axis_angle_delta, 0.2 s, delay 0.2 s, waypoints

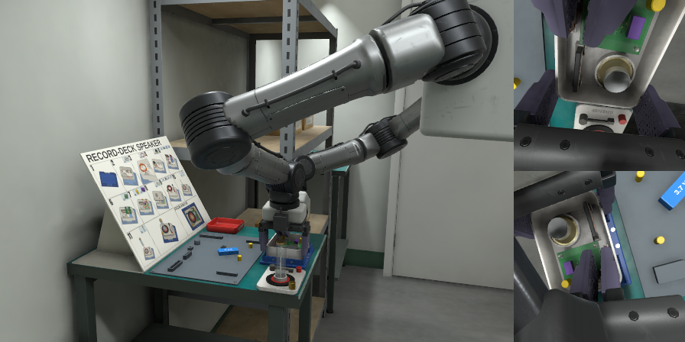R 435 52 54, -13 60 -79, 98 20 0, 8. L 386 118 41, 3 -8 -100, -94 -34 0, 87. Base. Camera -149 964 410, 58 -79 -18, -81 -59 1

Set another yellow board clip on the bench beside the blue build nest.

right position: -0.1 -0.1 0.6; rotation: -0.89 0.21 0.40 0.2; gripper: 0.0
left position: 0.0 0.0 -0.7; rotation: 0.43 -0.54 0.72 0.1; gripper: 8.1
base: 0.0 0.0 0.0
